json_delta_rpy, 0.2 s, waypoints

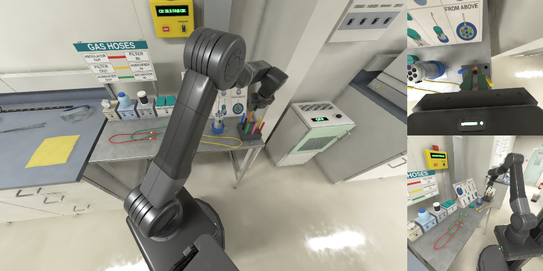R 129 -658 168, 27 -21 -94, -60 -80 0, 10. Base. Camera -115 -55 664, 46 -43 -78, -68 -73 0

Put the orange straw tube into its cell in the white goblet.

{"arm": {"position": {"x": 0.7, "y": 0.8, "z": 49.2}, "rotation": {"roll": 0.1, "pitch": -0.1, "yaw": 0.0}, "grip": 0.00}, "base": {"forward": 0.1, "left": 0.0, "turn_left": 0.0}}
